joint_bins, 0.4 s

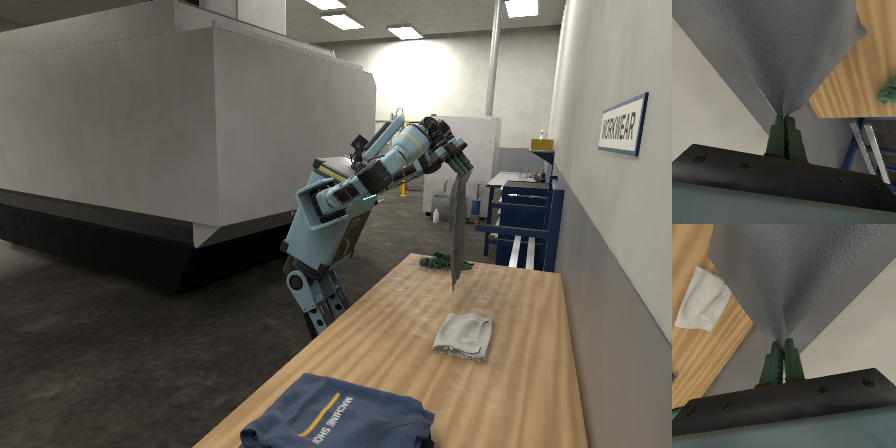R joints 138 34 -71 94 76 -99 -85, 566 -178 1323, 68 0 -73, 46 77 43, 6. L joints 138 20 -71 88 73 -102 -72, 559 82 1325, 69 0 -73, -51 71 -48, 3. Torso joints 441. Base. Camera 770 -1796 1449, -39 90 -20, 92 40 2

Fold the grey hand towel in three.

120 120 124 107 113 144 114 16 121 123 123 106 115 145 110 0 128 128 128 128
